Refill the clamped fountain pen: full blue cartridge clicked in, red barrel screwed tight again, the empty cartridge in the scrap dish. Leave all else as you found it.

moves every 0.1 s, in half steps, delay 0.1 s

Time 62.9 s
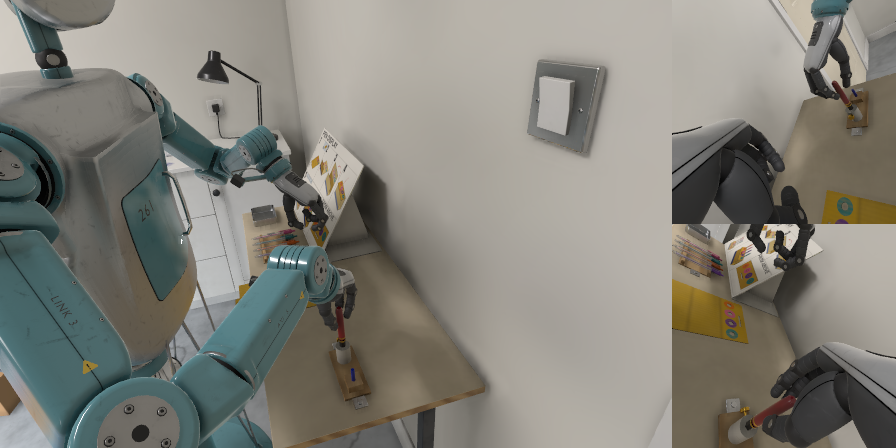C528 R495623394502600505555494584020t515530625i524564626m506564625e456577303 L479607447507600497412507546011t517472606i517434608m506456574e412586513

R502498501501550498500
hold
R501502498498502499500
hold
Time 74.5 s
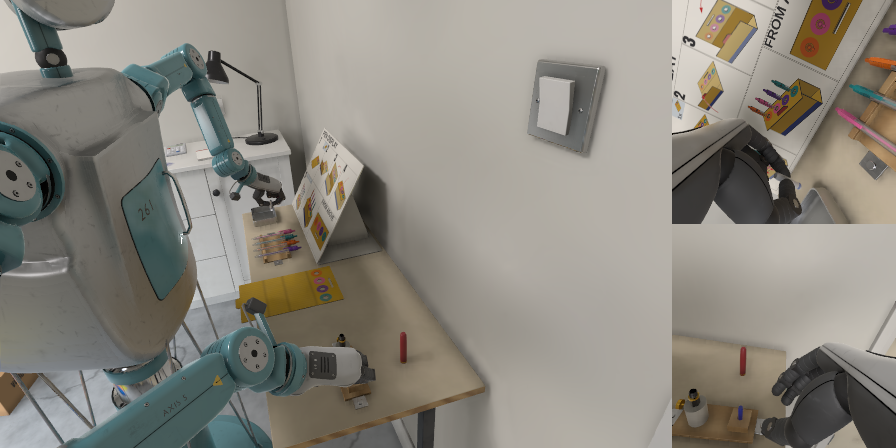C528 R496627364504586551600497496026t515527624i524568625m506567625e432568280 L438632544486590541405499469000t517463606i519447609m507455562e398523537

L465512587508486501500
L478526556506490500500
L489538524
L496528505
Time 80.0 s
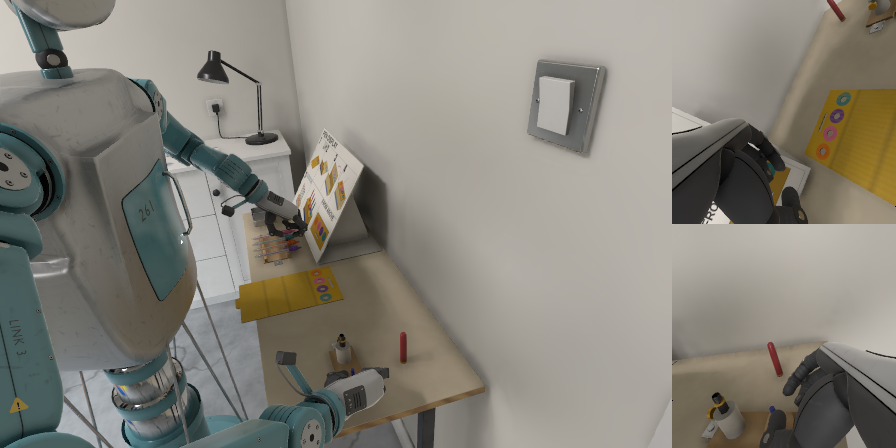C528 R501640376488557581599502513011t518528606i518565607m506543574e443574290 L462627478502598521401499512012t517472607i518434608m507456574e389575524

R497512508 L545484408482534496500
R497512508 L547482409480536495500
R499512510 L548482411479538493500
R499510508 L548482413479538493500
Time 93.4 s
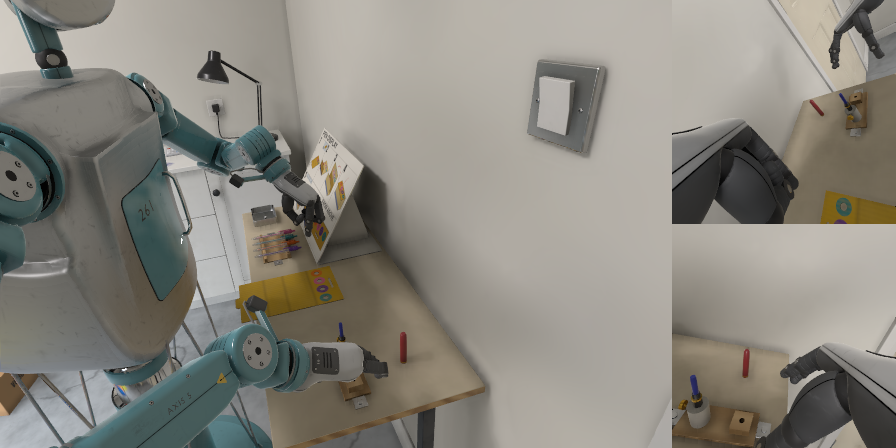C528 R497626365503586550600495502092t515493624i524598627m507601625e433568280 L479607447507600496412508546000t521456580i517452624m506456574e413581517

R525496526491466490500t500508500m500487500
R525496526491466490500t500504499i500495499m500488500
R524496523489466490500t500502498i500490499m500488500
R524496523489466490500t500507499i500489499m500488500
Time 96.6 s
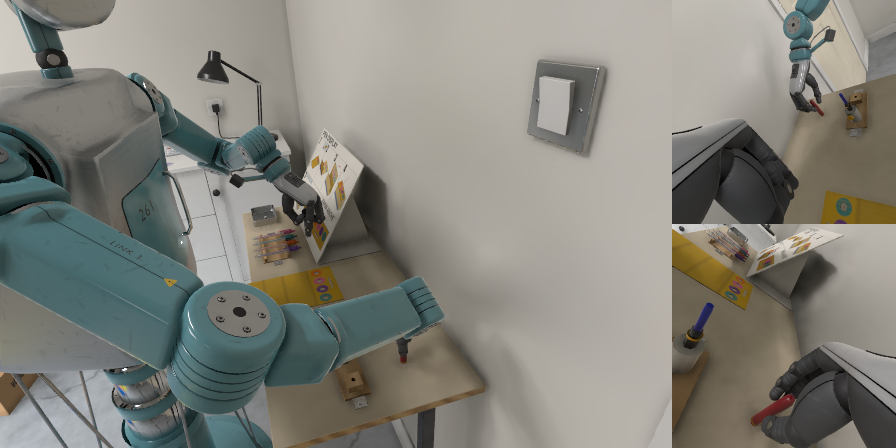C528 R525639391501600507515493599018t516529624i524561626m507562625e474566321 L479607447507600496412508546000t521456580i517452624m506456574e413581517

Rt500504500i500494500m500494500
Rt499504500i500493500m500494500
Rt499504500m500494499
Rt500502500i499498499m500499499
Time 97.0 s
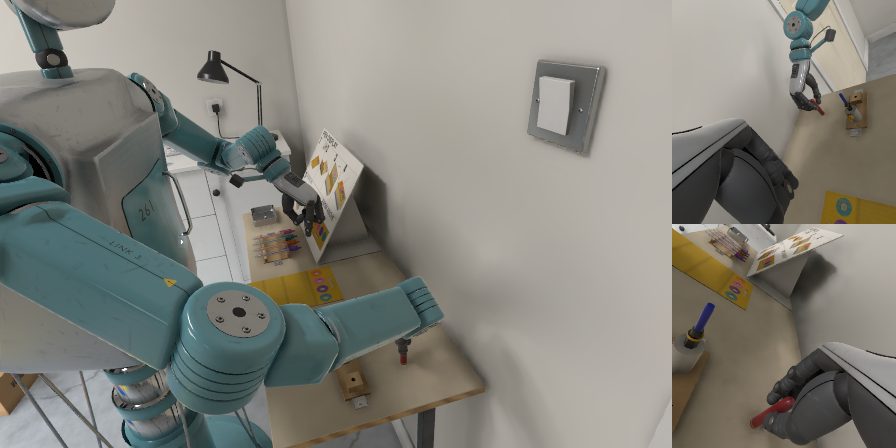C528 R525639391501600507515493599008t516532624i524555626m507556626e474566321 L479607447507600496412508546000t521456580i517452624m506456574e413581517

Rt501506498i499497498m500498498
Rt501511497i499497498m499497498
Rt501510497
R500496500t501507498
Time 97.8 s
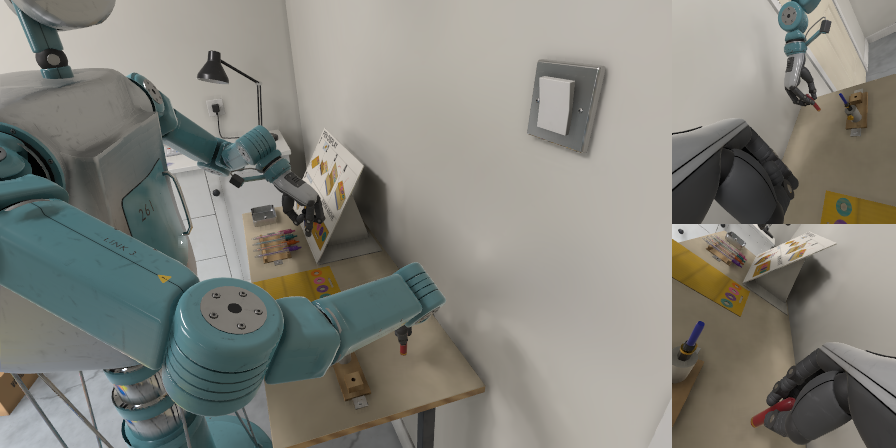C528 R524631391501600507515493599005t515534624i524553626m506556625e474563318 L479607447507600496412508546000t521456580i517452624m506456574e413581517

R461418503500456500500e509462486
R442436503500430500500t501508498m500496498e511474504
R437452503502418501500t501509498e515484524
R443466505501414503500i499496498
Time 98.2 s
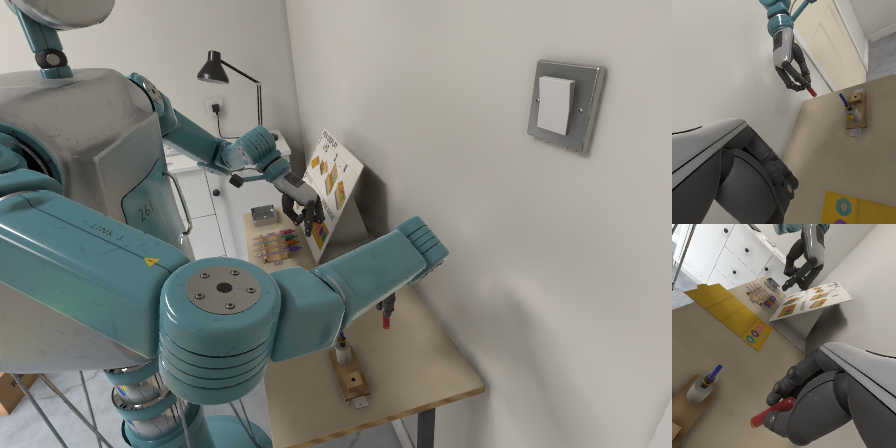C528 R515615392499600507477493597005t515534624i524553625m506555625e476555315 L479607447507600496412508546000t521456580i517452624m506456574e413581517

R451478506499414502500m500495498
R459488507499414502500
R464492504500414500500
R466496505500414500500e517486578
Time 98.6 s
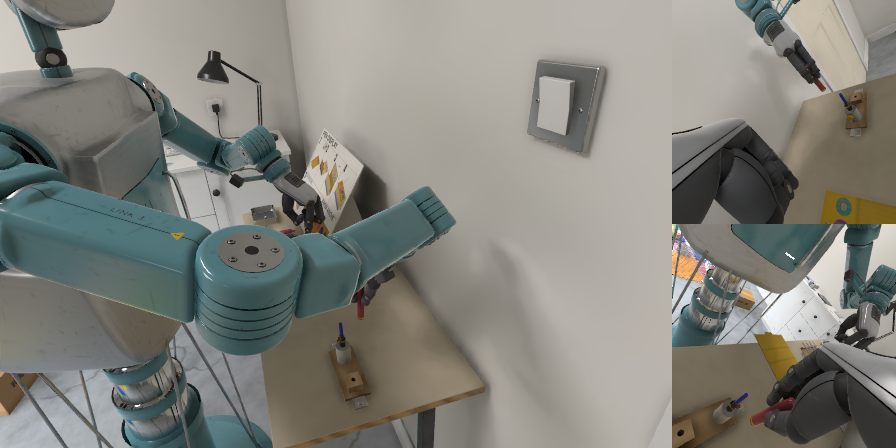C528 R505611393495600505424493564005t516534624i524552625m506555625e480553326 L479607447507600497412507546000t521456580i517452624m506456574e413581517

R469498504499414502500
R471498505499414502500
R475500506500414500500
R479502505498416499500e500484566
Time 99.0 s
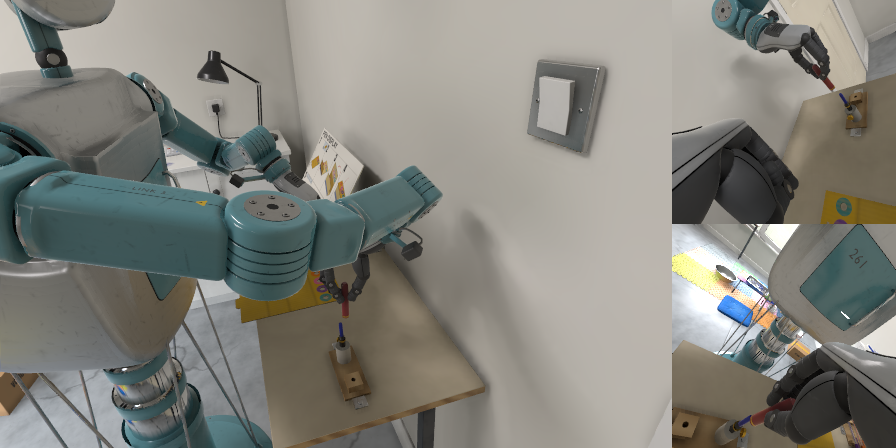C528 R498610394492600501400492505005t516534624i524552625m506555625e483551342 L479607447507600497412508546000t521456580i517452624m506456574e413581517

R488506504498426499500t501507498i499497499m500496498e499476557
R497506501500440500500t501506498i499498499m500497498e498480542
R500504500500466500500
hold
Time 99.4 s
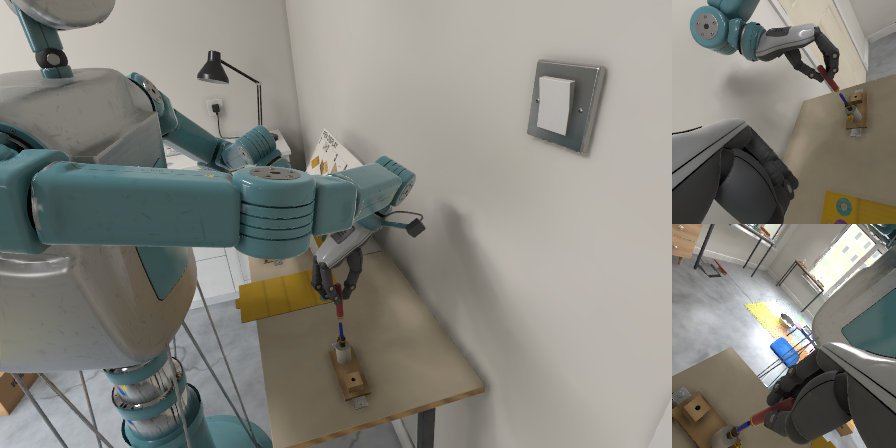C528 R496611394493600497409493459005t516534624i524553625m506556625e483548354 L479606447507600496412508546000t521456580i517452624m506456574e413581517

hold
R499508497504500499500
R497514497510500497500
R498518495
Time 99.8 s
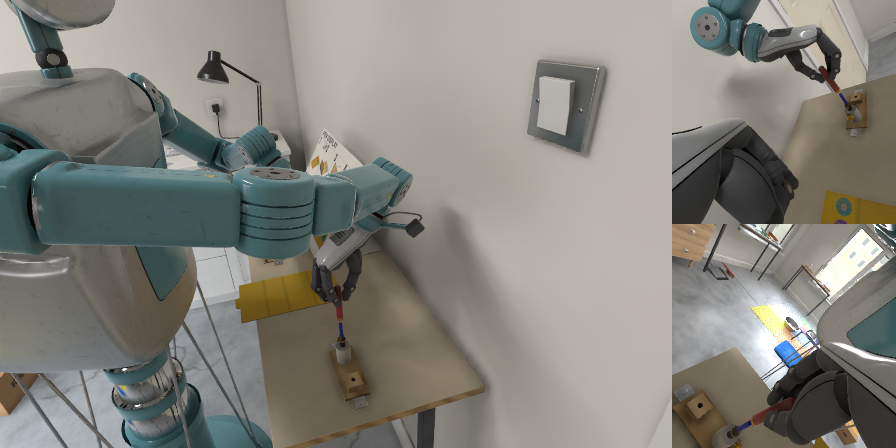C528 R496612394494600499411494454006t516534624i524553625m506556625e483548354 L479607447507600496412508546000t521456580i517452624m506456574e413581517

R498518495505502498500
R498518499
R500516500
R500510500
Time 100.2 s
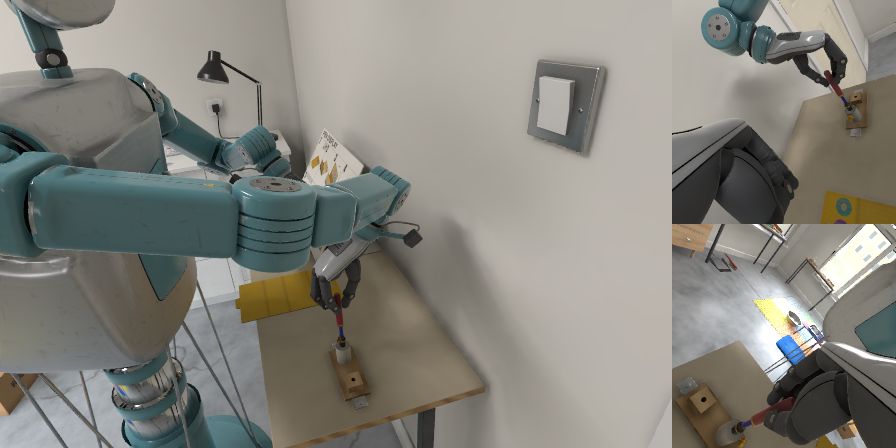C528 R496616393495600502411497455006t516534624i524553625m506556625e483550351 L479607447507600496412508546000t521456580i517452624m506456574e413581517

hold
hold
R500514500499498502500
R502528501
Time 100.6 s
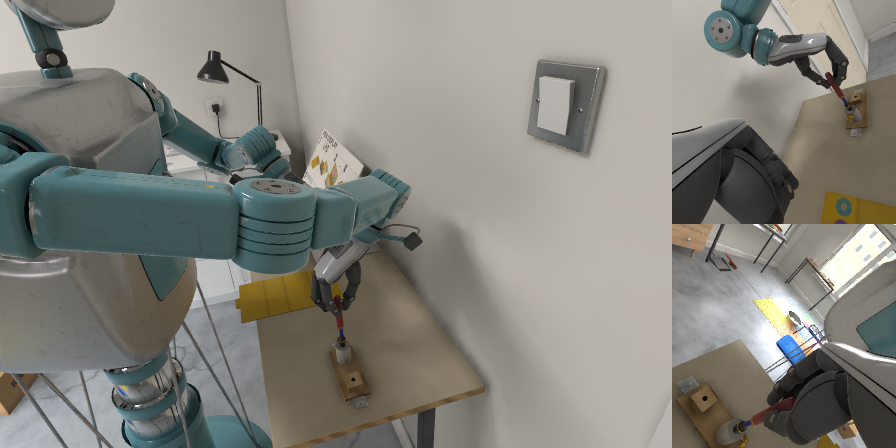C528 R496617393495600502411497455006t516534624i524553625m506556625e482550351 L479607447507600496412508546000t521456580i517452624m506456574e413581517

R501526503
R499518502
R498516499
R500514500500502500500t500505499i499498500
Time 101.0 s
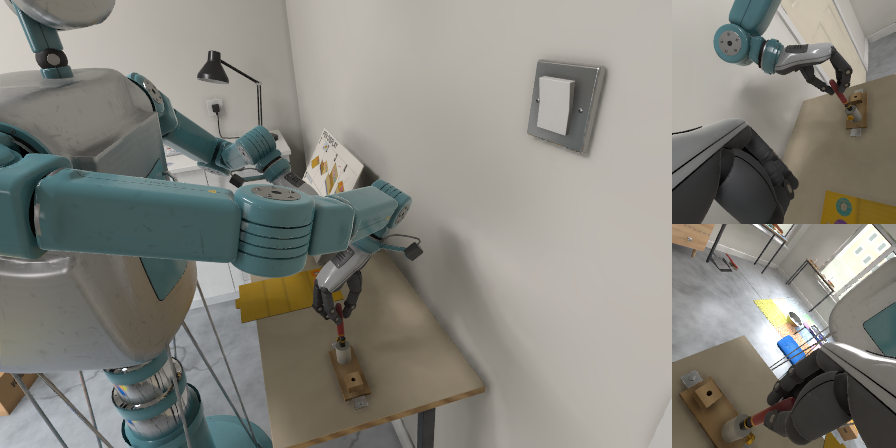C528 R496622394494600502411496454005t516534624i524553625m506556625e481553354 L479607447507600496412508546000t521456580i517452624m506456574e413581517

R502510501500516500500
R501508498500536500500t500506498i499497499
R498502499500568500500t500506498m500497499e505502449
R498502499500598500500t500506498
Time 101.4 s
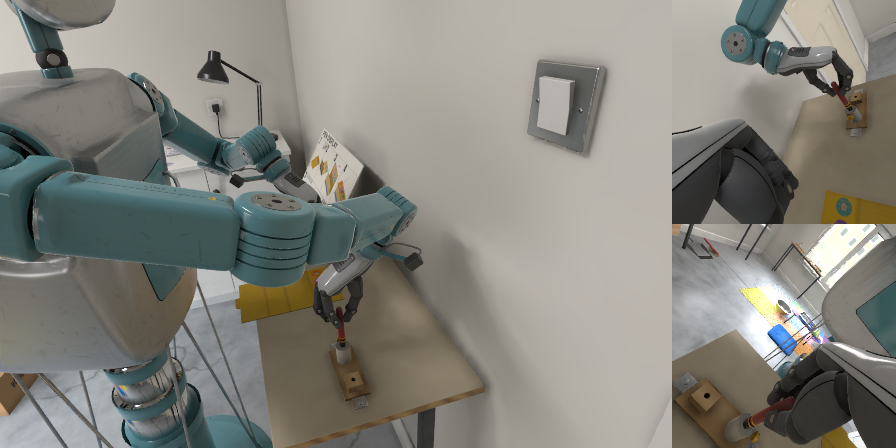C528 R496624393495600502406496466006t516534624i524554626m506556625e481555352 L479607447507600496412508546000t521456580i517452624m506456574e413581517

R497502501500610500500t500506498i500498499
R498502499500612500500
R500502500500612500500t501507498e478506382
R500500500500612500500t501508498i499497500m499496499
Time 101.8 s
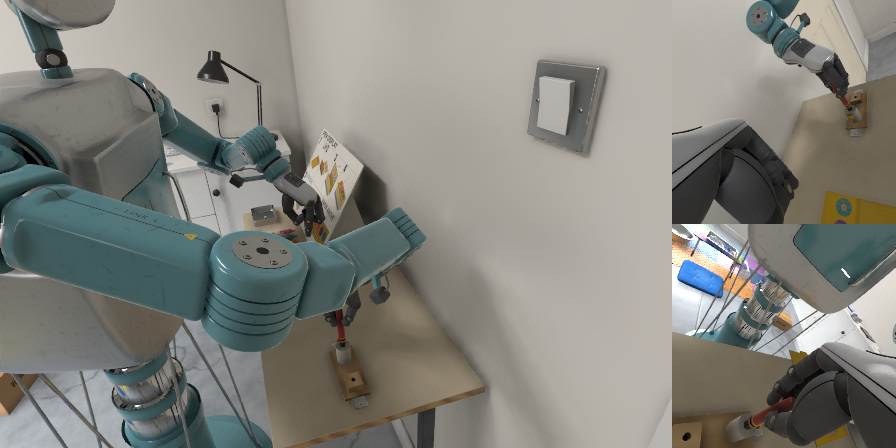C528 R495624394498600505409496542005t515534624i524553625m507556625e480557331 L479607447507600496412508546000t521456580i517452624m506456574e413581517

R498500499503606499500i499497499
R500502500503598499500i499496499e471486420
R500502500500588500500
R500502500500576500500m500496498
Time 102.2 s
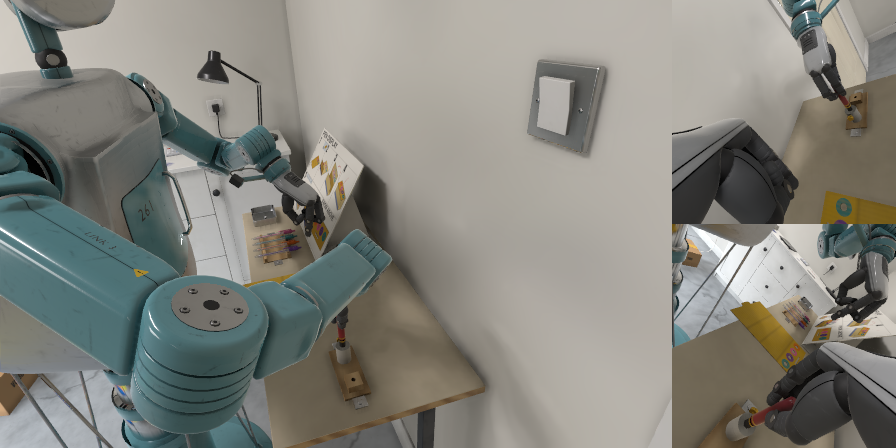C528 R495624394503600504474497596005t515535624i524553626m506556625e473556310 L479606447507600496412508546000t521456580i517452624m506456574e413581517

R499502502500570500500e481506470
R497502501502570501500e466546475
R497502501502576501500e447586481
R499502502500582500500e445598500
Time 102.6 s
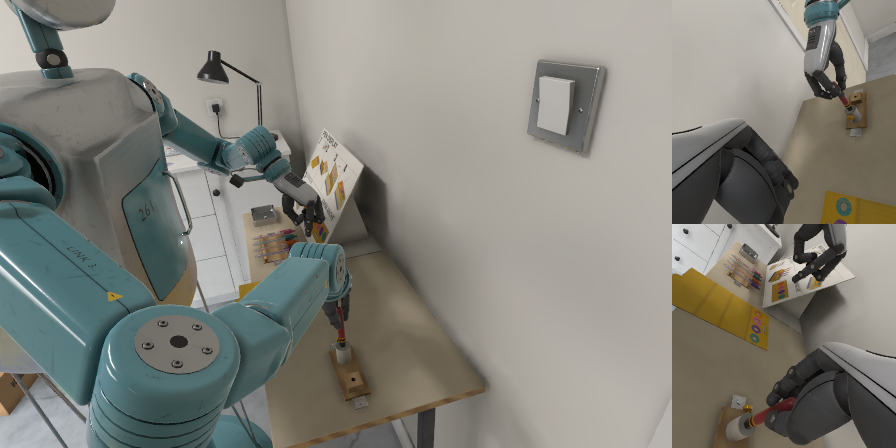C528 R495624394505600503526496596005t515535624i524552625m506556625e469557303 L479607447507600496412508546000t521456580i517452624m506456574e413581517

R502504501498594499500
R502502501498606499500
R502502501500612500500
R502502501500614500500
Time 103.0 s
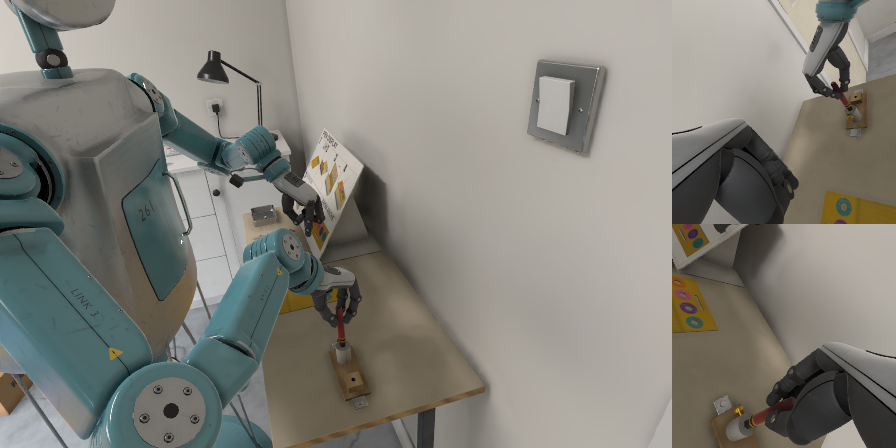C528 R495624394505600499583496556005t515535624i524552625m506556625e459576307 L479606447507600496412508546000t521456580i517452624m506456574e413581517

R503502499498616499500
R503502499496614499500e489548621
R500502500496586501500
R498502499497540501500
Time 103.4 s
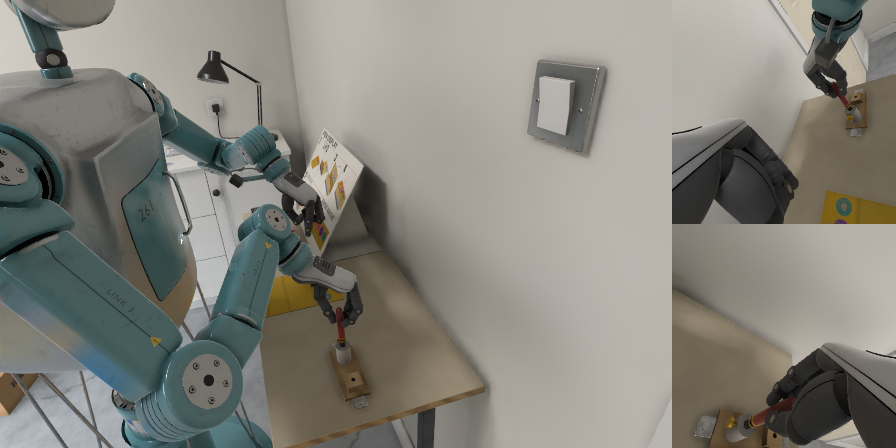C528 R496624394503600496599496485005t515534624i524552625m506555625e456590328 L479606447507600497412508546000t521456580i517452624m506456574e414581517

hold
Rt501505499i499498499m500497499
Rt501506498
R498502499501498496500t501503499i499499499m500498499
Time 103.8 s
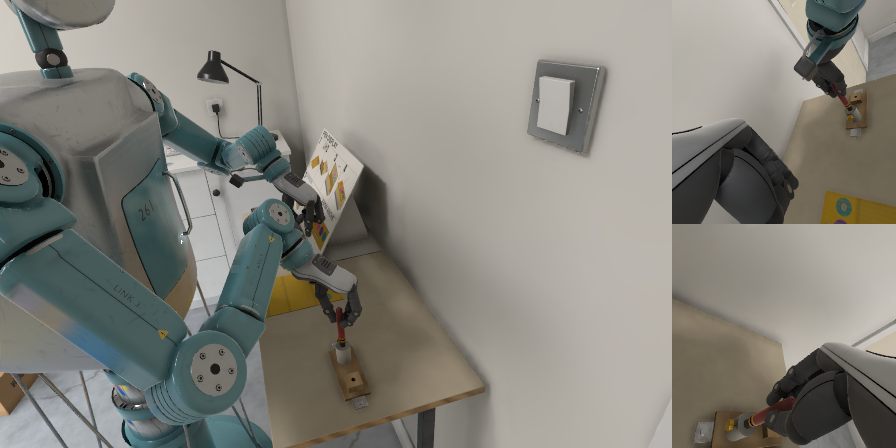C528 R496624394502600495595496468005t515534624i524553626m506556625e456591334 L479607447507600496412508546000t521456580i517452624m506456574e413581517

R494502498505498491500t499500500i500499500m500500499
R494502498505500493500t500499500i500501500m500501500
R496502499501500496500t500498500i500501500m500501500
R498502499500494500500t500497500i500502500m500502500
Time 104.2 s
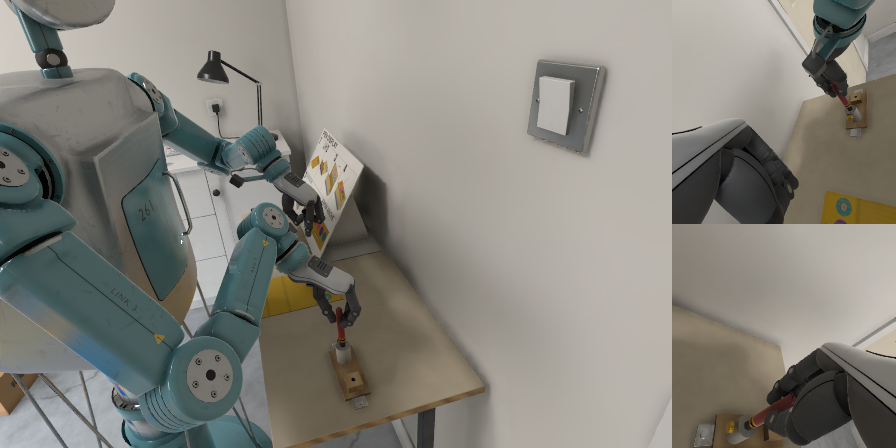C528 R496624394507600498594493468007t515534624i524555626m506557625e454592333 L479607447507600496412508546000t521456580i517452624m506456574e413581517

R498500499500488500500t500496500i500503500m500503500
R499500497500464500500t500495500i500510499m500507499
R501500498500430500500t500498501i500510499m500506500e512468417
R501500496500402500500i499508499m500504500
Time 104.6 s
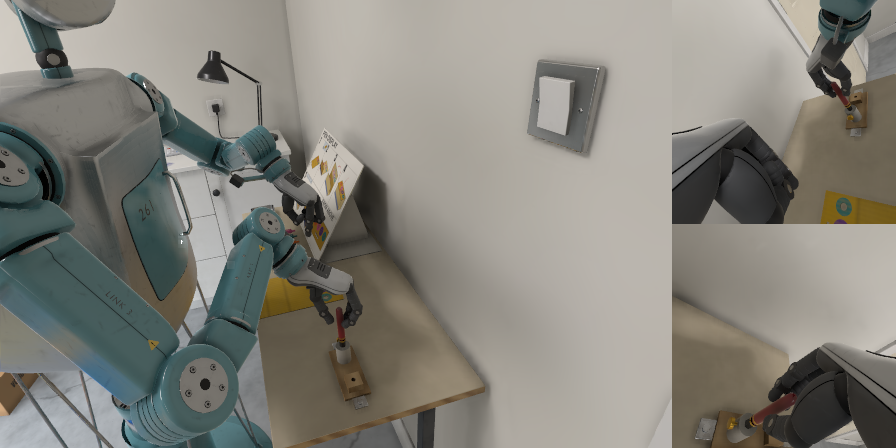C528 R495624394507600499599493488017t515529624i524561625m506562625e454591328 L479607447507600496412508546000t521456580i517452624m506456574e413581517

R501498498501388503500i499502500
R501498498501384503500e518418400
R501498498502386501500i500498501
R503496499504396501500
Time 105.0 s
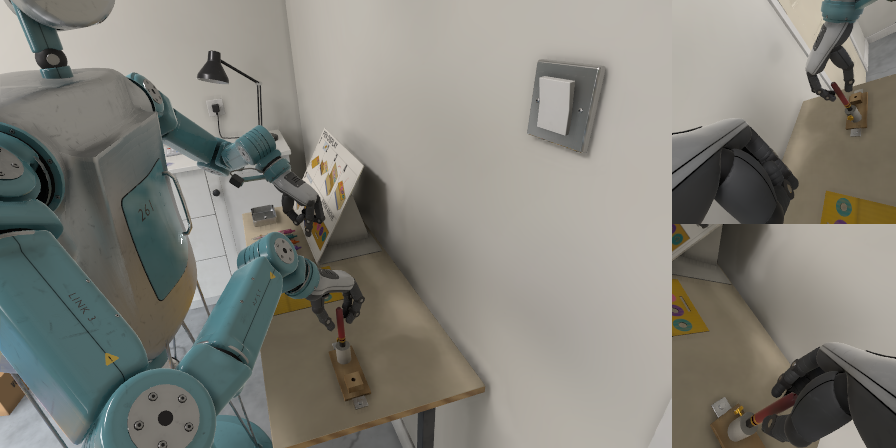C528 R495625393505600503576494564021t515529625i523565625m506564625e458577306 L479606447507600496412508546000t521456580i517452624m506456574e413581517

R504496499504414501500
R504496499502426501500
R504496499502428501500
R506496500502428501500
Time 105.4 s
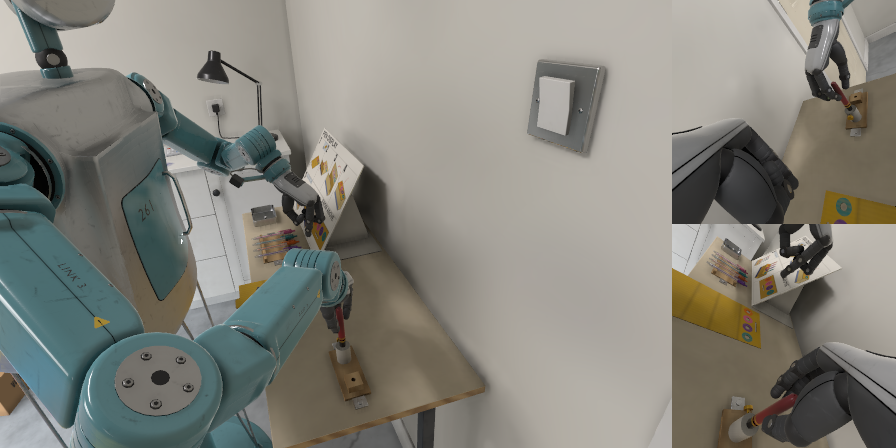C528 R495624393502600506530494595020t515529625i524564626m506564625e464562301 L479607447507600496412508546000t521456580i517452624m506456574e413581517

R504498501502428501500
R501498503501422503500
R501498503499406502500
R501498503500392500500
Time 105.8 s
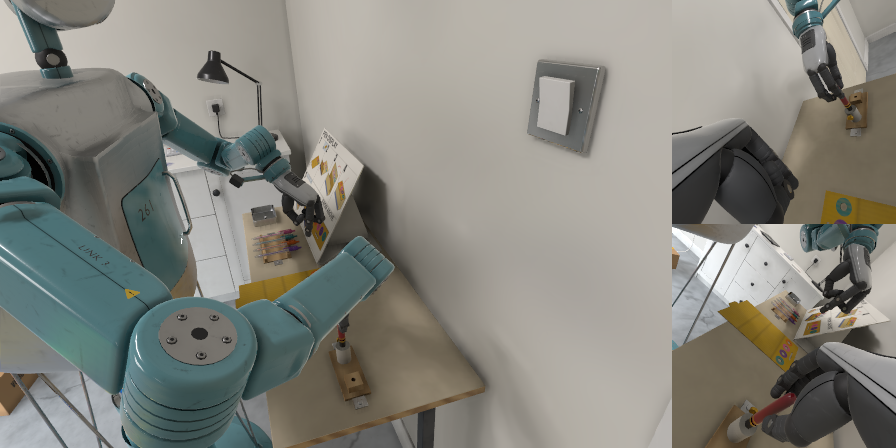C528 R496624393497600506467493594020t515529625i524564626m506564625e471560308 L479606447507600497412508546000t521456580i517452624m506456574e413581517

R501498504502384501500
R501498504502382501500e536486632
R501498504500382500500
R501498503499382497500
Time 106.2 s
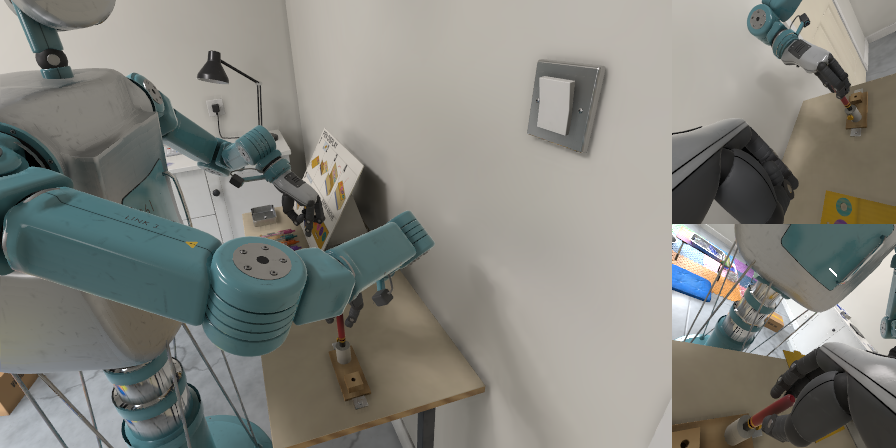C528 R496624394492600504407492537020t515529625i524564626m506564625e479560332 L479607447507600497412507546000t521456580i517452624m506456574e414581517

R499498502499382497500
R499500502499390497500e494478594
R501500503496430499500
R500500500496474499500
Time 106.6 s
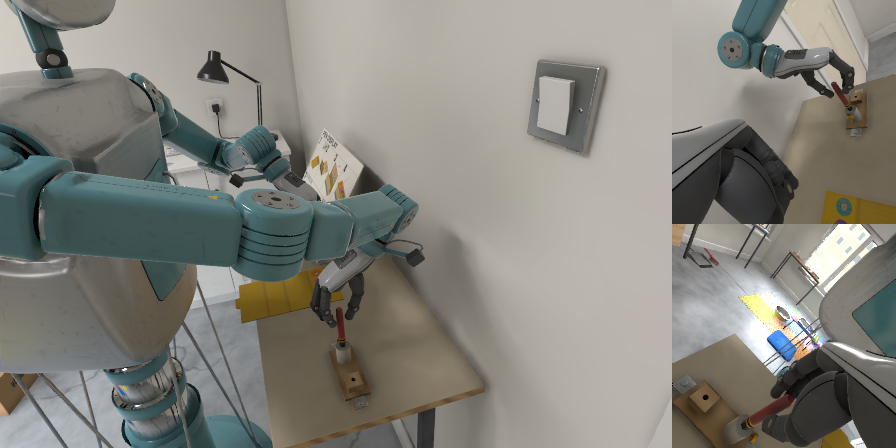C528 R496623394492600498409492458020t515529625i524564626m506564625e480556356 L479606447507600497412508546000t521456580i517452624m506456574e414581517

R501502498
hold
Rt500504499i500496499m500498500
Rt500506499i500494499m500496500
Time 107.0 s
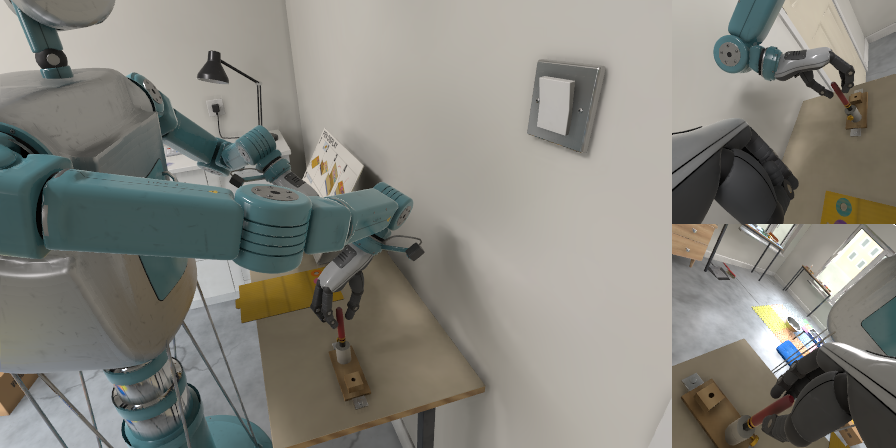C528 R496623394493600496412492454020t515529625i524564626m506564625e480555359 L479607447507600496412508546000t521456580i517452624m506456574e413581517

R501500498501502498500t500506500i500494500
R501500498501504498500i500496500m500496500
R500500500500506500500t500503500i500496500m500496500
R500502500500510500500t500500499i500494500m500496500
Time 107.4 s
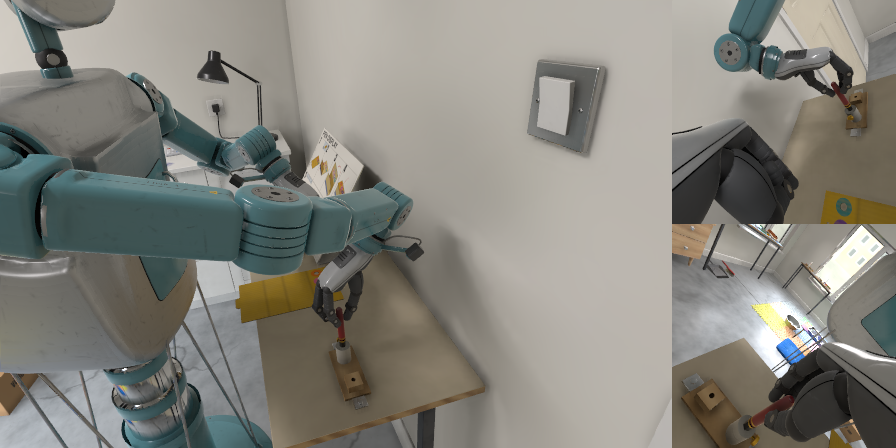C528 R496623394494600497411493456009t515535625i524558626m506560625e480555358 L479607447507600496412508546000t521456580i517452624m506456574e413581517

R500502500500518500500i500499500m500495500
R501500498500546500500t500502500i500499500m501500500
R501502498500578500500t501507499i499498499m500499499
R501502496502600501500t501511497i499495498m500498498e505514402
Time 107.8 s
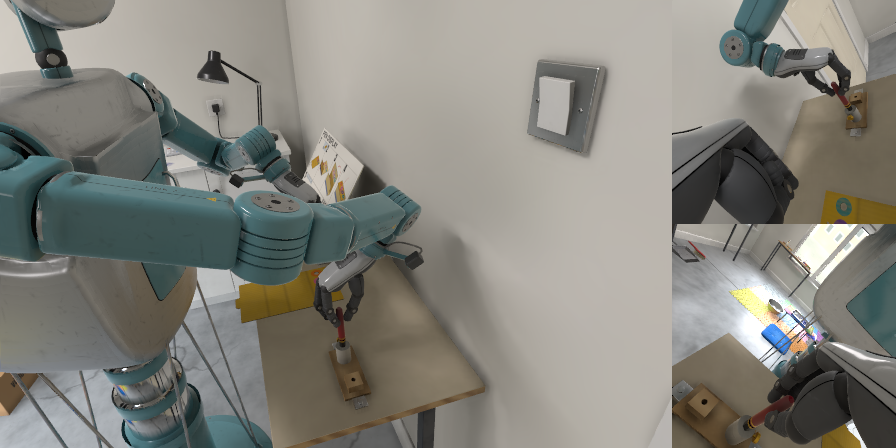C528 R496623394493600498402493480008t515535624i524557626m507558626e480556355 L479607447507600496412508546000t521456580i517452624m506456574e413581517

R499502496503612499500t501511497m499496498
R499500497500616500500i499495498
R497500497500618500500i498495498m500494498e470514369
R497500497502618501500
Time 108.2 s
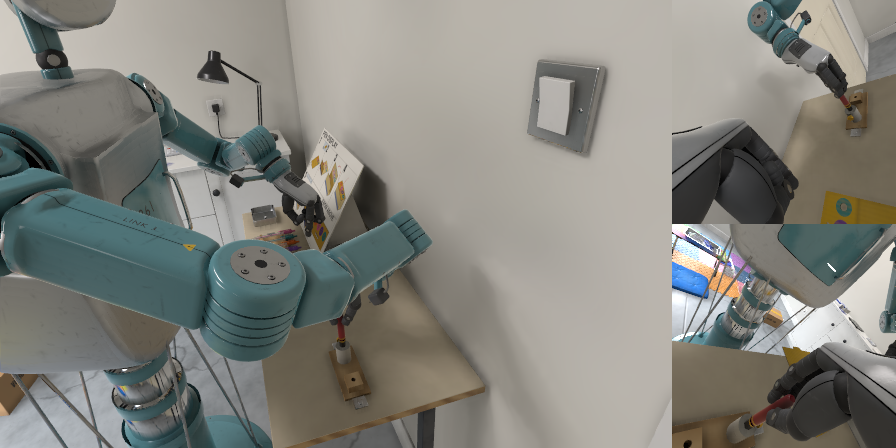C528 R496624393495600504420494559005t515537624i524556625m506558625e479560331 L479606447507600496412508546000t521456580i517452624m506456574e414581517

R499500497502614501500e457496387
R498502499502600501500
R498502499500584500500
R498502499500574500500
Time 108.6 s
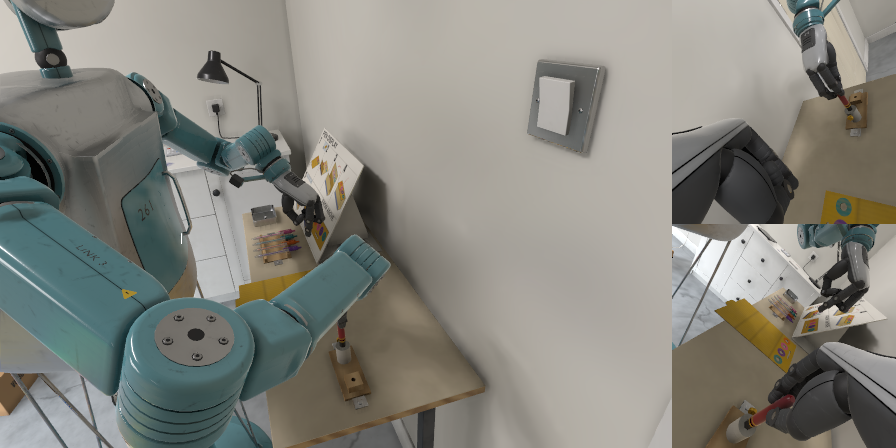C528 R496624393499600507486493599005t515537624i524556625m507558625e470560307 L479607447507600496412508546000t521456580i517452624m506456574e413581517

R497502501502572501500e465526466
R497502501502574501500e448568479
R497502501500576500500t502510497e438592495
R497502501498588499500e439596517
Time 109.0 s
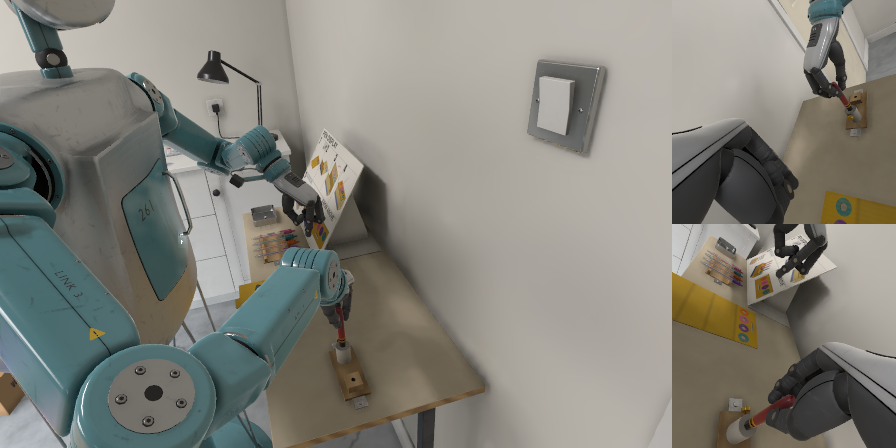C528 R495623393503600507539493592005t515537624i523556625m507558625e463565300 L479607447507600496412508546000t521456580i517452624m506456574e413581517

R500502500500604500500
R500502500501614498500
R502502501499618497500
R501502503498620499500e478572622
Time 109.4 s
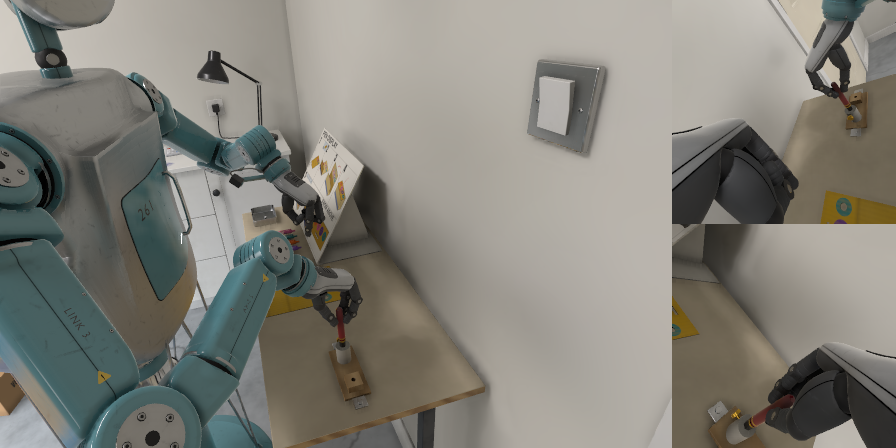C528 R495623394507600504592492539005t515537624i524556625m507558625e452584309 L479606447507600496412508546000t521456580i517452624m506456574e413581517

R502500501500620500500
R500500500498588499500
R498500499497542501500
hold
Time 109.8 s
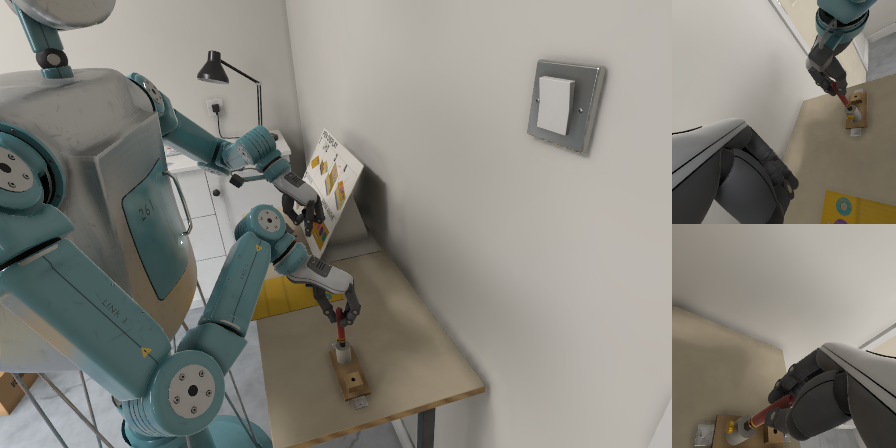C528 R495623394508600498595492469005t515536624i523556625m507557625e448596333 L479607447507600496412508546000t521456580i517452624m506456574e413581517

R498500499498500499500
hold
Rm499496498
Rt500505499i500498499m500498499
R501500498t500499500i500501500m501500500
Rm500501500
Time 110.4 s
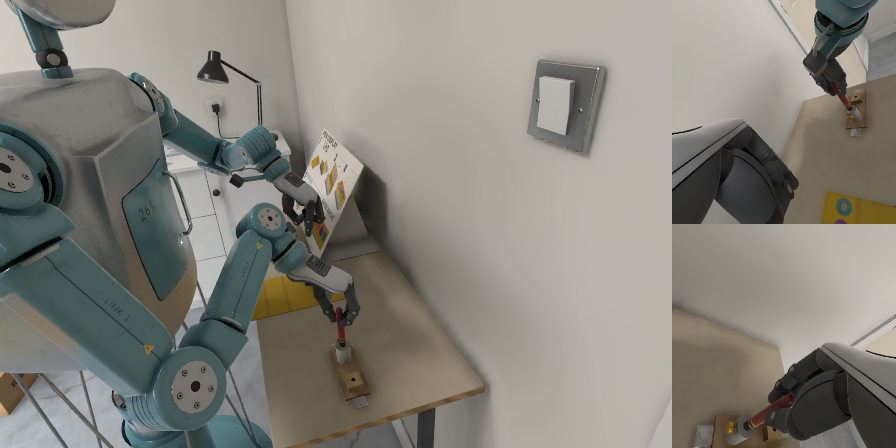C528 R495623394508600498594492467005t516537624i524556625m506557625e448597335 L479607447507600496412508546000t521456580i517452624m506456574e413581517

Rt500498500i500502500m500502500
R500502500500494500500t500498500i500502500m500503500
R498502499500488500500t500497500i500503500m500504500
R498500499499462502500t500495499i500506500m500505500
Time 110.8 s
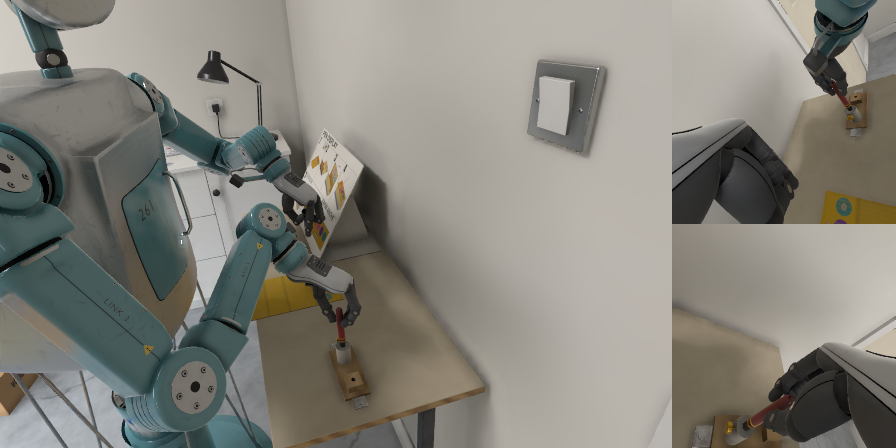C528 R495623394508600498595492469010t516534625i524558625m507559625e448597335 L479607447507600496412508546000t521456580i517452624m506456574e413581517

R501500498499428502500e515472414
R501500498500402500500t500498500
R499502497500390500500i500501500
R499500497501384503500e527420393
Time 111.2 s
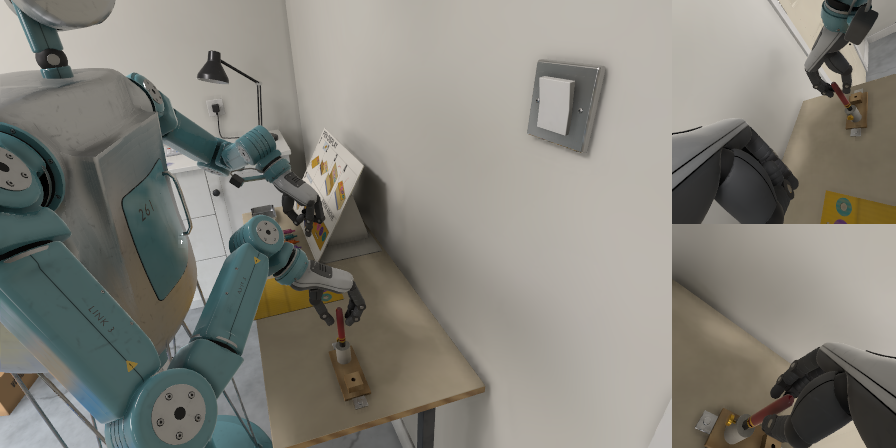C528 R495624393508600500598492516020t516529624i524564625m507564625e450591319 L479607447507600496412508546000t521456580i517452624m506456574e413581517

R501500498501380503500
R503498497501390503500
R503498497502408501500
R504498499502418501500
